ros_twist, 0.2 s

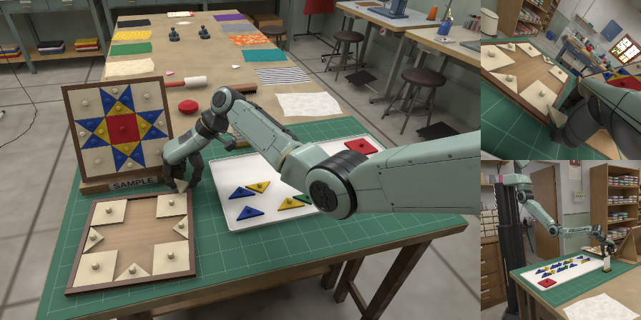R 770 17 23, 5 6 -100, 56 83 8, 20, tips 20 28 148, 20 81 150, 8 53 78, -14 50 71. Base. Camera 245 339 583, 53 -57 -63, -73 -69 0

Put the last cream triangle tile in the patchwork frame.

twist: {linear: {x: -0.002, y: 0.001, z: 0.022}, angular: {x: 0.00, y: 0.00, z: 0.00}}
gripper: {position: 0.005}
thumb: {thumb_x: 0.000, thumb_y: 0.000, thumb_z: 0.000}
index: {index_x: 0.000, index_y: 0.000, index_z: 0.000}
middle: {middle_x: 0.000, middle_y: 0.000, middle_z: 0.000}
ring: {ring_x: 0.000, ring_y: 0.002, ring_z: -0.005}
cmd_vel: {linear: {x: 0.000, y: 0.000}, angular: {z: 0.00}}
